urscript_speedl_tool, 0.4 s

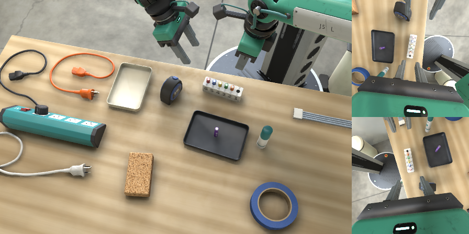R 13 739 584, 44 88 -18, -38 0 -92, 53. L 143 708 529, -13 99 5, 38 0 92, 26. Camera 887, -3 89 46, 100 3 0

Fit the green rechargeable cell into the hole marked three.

halt
